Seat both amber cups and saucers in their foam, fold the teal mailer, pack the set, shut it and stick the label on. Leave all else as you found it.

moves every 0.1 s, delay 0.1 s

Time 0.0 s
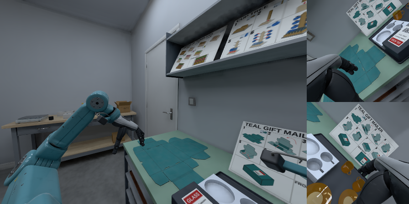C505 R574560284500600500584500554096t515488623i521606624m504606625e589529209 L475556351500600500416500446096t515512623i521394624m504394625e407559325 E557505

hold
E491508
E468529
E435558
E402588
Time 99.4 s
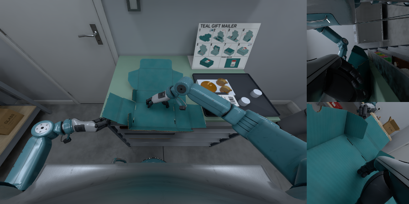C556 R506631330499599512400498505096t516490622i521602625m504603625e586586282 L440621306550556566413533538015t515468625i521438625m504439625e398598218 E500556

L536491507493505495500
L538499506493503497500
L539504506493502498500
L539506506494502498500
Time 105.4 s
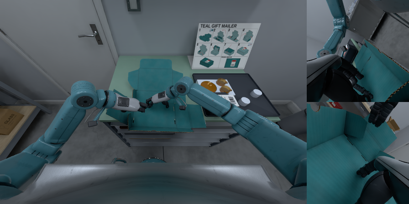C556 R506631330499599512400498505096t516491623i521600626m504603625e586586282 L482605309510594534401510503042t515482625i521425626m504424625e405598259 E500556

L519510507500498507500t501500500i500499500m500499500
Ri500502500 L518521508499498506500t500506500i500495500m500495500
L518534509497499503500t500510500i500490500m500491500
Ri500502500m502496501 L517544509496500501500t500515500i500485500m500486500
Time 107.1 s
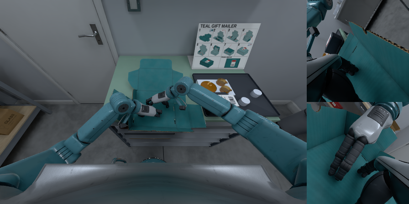C556 R506631330499599512400499505096t515491623i522603625m504603625e586586282 L494631316502595530400502500096t515510624i521398626m504397626e417603260 E500556

L498515502i501499500
hold
Lt502497501
Rm503494502
R503516497t502506502i500499501 Lt503497500i502498499
R506501498497500499500t503504501i501503499m504498502 L497516503t503496500i503498499
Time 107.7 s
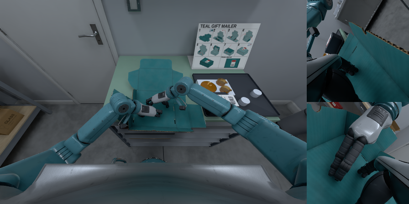C556 R506631330499599513400498505096t515490623i521603625m503603625e586586282 L494631316502595530400502500096t514510623i520399626m504397626e417603260 E500556

R509481499496502499500t502506502i501499501m504494502
R516473505497502502500t502502501i501500500m503495501 L497516502t504494501i503497499
R523477511499500507500t499500501i500496501m499498499 Lt503494502
R528487514499499509500t498499500m497501498 Li502497499
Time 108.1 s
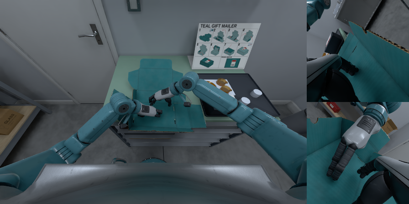C556 R512622331495599510400495506089t517495624i522600626m507598627e592583282 L494631315501595530400502500096t515510623i521398625m504397626e417603260 E500556

R529489515499499510500t498502500i500503499m497502498
R528490514500499511500i500502499m498499499 Lt503493501
R529490514500499511500t500504500i500500499m500497500
R529490514499500510500t500501500i500498499m500499500 Li502497498
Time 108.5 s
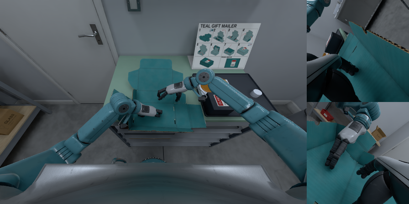C556 R524617336480597509402479505085t515497624i521596627m504598625e599581278 L494631315501595530400502500096t515510623i521398625m504397626e417603260 E500556

R529490515499500510500t500511501m500496500 Li502497498
R528491515500499510500t500503500i500506498m500496500 Lt504495501i502497498
R528492514500499510500t500504500i500502498m500495500 Li503496498
R528496515499499509500t500501499i500499497m500495500 Li503495497
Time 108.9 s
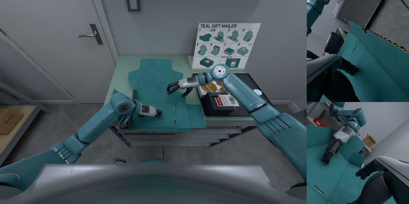C556 R535613342465593509406465504077t515503625i521595627m504593625e602580276 L494631315501595530400501500096t515509623i521398625m504397626e417603260 E500556

R528503516499500507500t500503499i500497498m500495500 Li503494497
R527512517t500503500i500494499m500495500 Li503494497
R526519517500500501500t500505500m500495500 Li503493497
R517526514i500495500m500496500 L499515501i503493496
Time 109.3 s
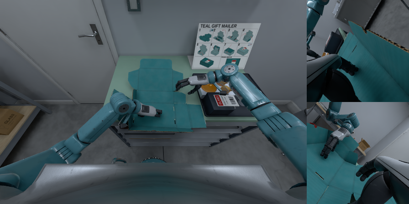C556 R546616348459591508409459504067t515506624i521589626m504587625e601580278 L494631316501595530400501499096t515509623i521397625m504397626e417603260 E500556

R507531509i500496500m500497500 Li502492496
R495528504t500507500i500495500m500497500 Li502492496
R488519502t500501500i500499500m500499500 Li502492496
R482507502i500499500 Li502492496
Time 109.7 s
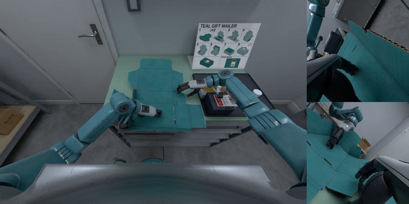C556 R546626350459591508409459504057t515512624i521584626m504584625e595582280 L493631316500595530400500499096t515508623i521395624m504397626e417603260 E500556

R479498502 Li502492496
R482488499502500502500 Li502492496
R489482494504499507500e509502491 Li502493496
R493481489507498512500 Li502493496
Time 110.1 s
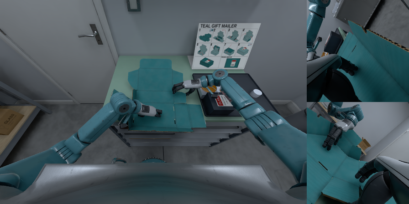C556 R539622349456589511411455502063t515506624i521584626m504584625e596583278 L493631316500595530400500499096t516509623i522393624m504398625e417603260 E500556

R494485485509498515500 Li502494496m501500500
R487486484507498512500t500505500 Lt503495501i502494497
R477484486504499506500 Li502495497
R462488494500500498500 Li501496497
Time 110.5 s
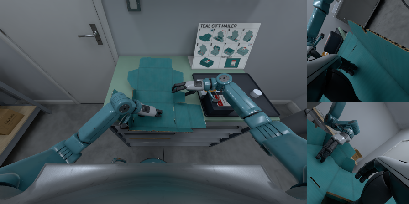C556 R533614342443580518418443495061t514509624i521584626m504584625e598587271 L493631316500595530400500499096t516509623i522392623m504398625e417603260 E500556

R451497503496501493500t501503501 L498515500t502495501i501496497
R451513513494502492500 Li501496497
R460528519493501494500 Li501496498
R476526516t501503500 Li501497498
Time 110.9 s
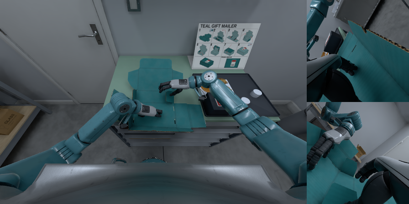C556 R514619346451586513413451500059t515510625i521584626m504584625e588587279 L494631316500595530400500499096t515509623i522392623m504398625e418603260 E500556

R491511507 Li501497498
R512491497500501501500 Li501497498
R528476490501500503500t500499500 Li501497498
R542478488503499507500e535497480 Li501497498m501499501
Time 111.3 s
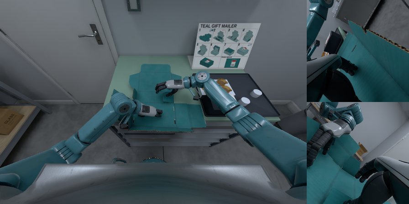C556 R517616345450586512413450501057t516512625i521584626m504584625e590587278 L494631316500595530400500499096t515509623i522393623m504398625e418603260 E500556

R548489489505499510500t500501500i500499500m500498500 Li501497498
R542498487506499508500m500499500 Li501498498
R528502482505500503500t500509499i500494500m500497500 Li501498498
R519504478505500500500t500502500i500497500m500497500 Li501498498
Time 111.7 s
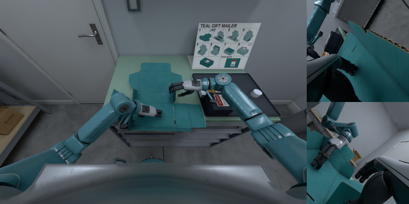C556 R533613338442579519419442496054t516514625i521582626m504583625e601588267 L494631316500595530400501499096t515510623i521393624m504398625e417603259 E500556

R517505477505501500500t500505500i500497500 Li501497498
R517505477504501500500t500514498i500490499m500493499 Li501498498m502498501
R517505476504500500500t500503500i500496500m500497500 Li501498498
R517504476505500500500t499501500i500495500m500495500 Li501498498
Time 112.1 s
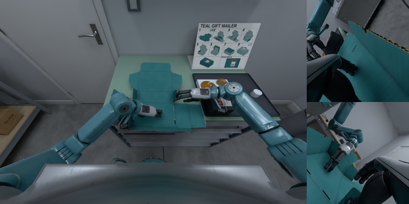C556 R541614328443578525418443492036t516524624i521574625m504577625e609588255 L494631316500595530400501499096t515510623i522393624m504398626e417603259 E500556

R516505476505501500500t499498501i500497501m500496501 Li501498498m502498500
R516505477504501500500t500501500i500496500e515493471 Li501498498
R517505477504500500500t500504500i500495500m500495500e514491472 Li501498498m502497500
R517504477504500500500t500505500i500495500m500494500e513491472 Li501498498
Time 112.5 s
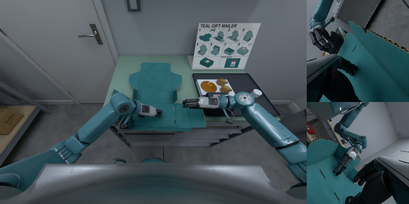C556 R548616318443576531418444489034t515523624i521571626m504573626e615585242 L494631316500595530400501499096t515510623i522393624m504398625e417603259 E500556

R516504476504501500500t500502500i500497500m500499500e511491471 Li500498498
R516505476505501500500t501512497i500491498m500496499e509491471 Li500498498
R516505476505500500500t500503500i500495500m500496500 Li500498498
R515506477504500500500t500503500i500495500m500495500 Li500498498
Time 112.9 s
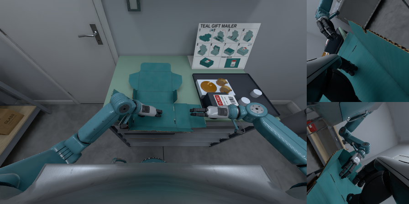C556 R554617307444574538418445486019t516531623i521563625m504568625e619581230 L494631316500595530400501499096t515510623i521393624m504398625e417603260 E500556

R513507476504501500500t499500501m500496500 Li501498498
R508514470504500497500t500501500i500499500 Li501498498m502496500
R501522463504498494500t501509498i500493498m500497499e501490468 Li501498498
R496528459504498491500t500499500i501500500m500499500e499490468 Li500498498
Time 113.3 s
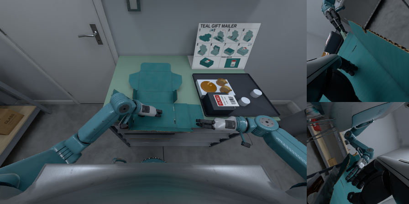C556 R558623294447573542416449482015t515532624i521560625m504564625e620578217 L494631316500595530400501499096t515510623i522393624m504398625e417603259 E500556

R493529459504498491500t500503500i500498500m500499500e496491469 Li500498498
R494520472503498494500t501510497i500494498m500496499 Li500498498
R498509489501499497500t500498500i500501500m500501500 Li500498498
Rt499497501i500503501m500499501 Li500498498
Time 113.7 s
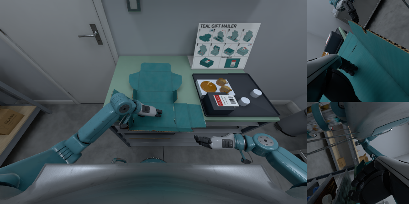C556 R556631282453576545412458478004t516539622i521555624m504561624e619576208 L494631316500595530400501499096t515509623i521393624m504398625e417603260 E500556

Ri500506502 Li501498498
R500500502 Li501498498
Ri500501500 Li501498498
R500501502 Li500498498
R500501503 Li500498498
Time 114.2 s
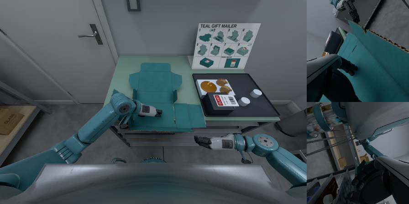C556 R556631282453576544412458478014t515532624i521561625m504561626e619575208 L494631316500595530400501499096t515509623i521393624m504398625e417603259 E500556

R500501503 Li500498498m502496499
Li501498498
Li501498498
Li501498498m502497500
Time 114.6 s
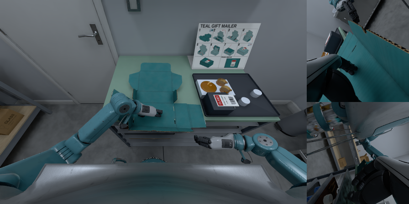C556 R556631283453576544412458478014t515532624i521561625m504561626e619576208 L494631316500595530400500499096t515510623i521393624m505396624e417603260 E500556

R492501504 Li501498498
R473501510500500501500 Lt503495501m501499501
R463499516498500502500 Li501498498
R475492520492500502500 Li501498498m500500501
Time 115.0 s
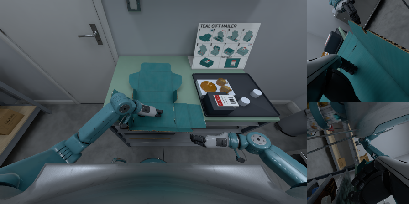C556 R547631286452576544412457479014t515532624i521561625m504561626e617580212 L494631316500595530400500499096t515509623i521393624m505395625e417603260 E500556

R492487521486500501500 Li501498499
R502484521483500500500 Lt504495501
R502483522482500501500m500500499 Lm500501501
R499483524481500501500
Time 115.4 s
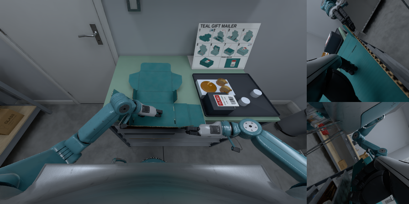C556 R545625293451583526413452489014t515532624i521561625m505561625e620580226 L494631316500595530400501499096t515510623i521393624m505396625e417603260 E500556

R490483526482500501500m499501500 Li502498498
R475482528486500501500 Lm500502501
R461486523492500500500
R452493510m499503501e483516526
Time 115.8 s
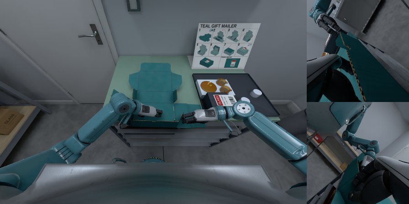C556 R536618303450586508413450499013t515532624i521561625m504559624e616584242 L494631316501595530400501499096t515510623i521394624m505396625e417603259 E500556

R451504495501500500500m500504501e484516512 Li502498498m500502501
R455515482503500501500i500504501m500501500 Li502498498m500503501
R466518478 Li502498498
R482511486501501500500 Li502498498
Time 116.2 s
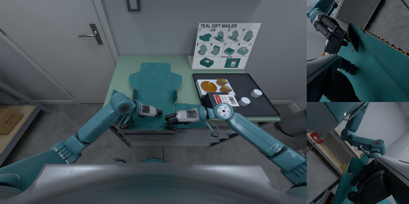C556 R518622297450586510413450497015t515532624i521561625m504562625e610591243 L494631315501595530400501500096t515510623i521394624m504396625e417603260 E500556

R501500501 Li502498498m500504501
R520488517499500500500 Li502498498
R532476526497500500500 Li502498498m499504501
R534465524 Li502498498
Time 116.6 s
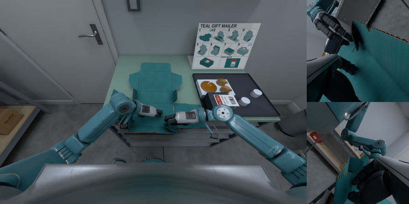C556 R524617301450586509413450499015t515532624i521562626m504562625e613587245 L494631315501595530400501500096t515510623i521394624m504396625e417603260 E500556

R527463518498501502500t501497500i500502500m500502500 Li502498498m499505501
R515471516496504505500 Li502497498
R505480518493507507500t500496500i500504500m500504500 Li502497498
R500485519493508508500t500496500m501504500 L497515501i502497498m500505501
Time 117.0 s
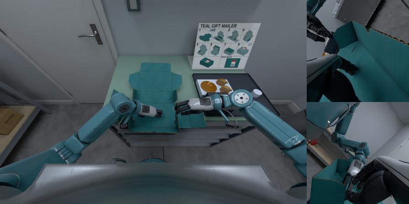C556 R531605308446584507416446506020t515529624i521564626m504564625e616583248 L494631316501595530400501500096t515510623i521394624m504397625e417603260 E500556

R500488520493509509500t500496500i500504500 Li502497498
R500490520492509510500t500496500i500504500m500504500 Li502497498
R500494519491509510500t500497500 Lt505494501i503497498m500506501
R500497516490509510500t500496500i500504500m500505500 Li503497498
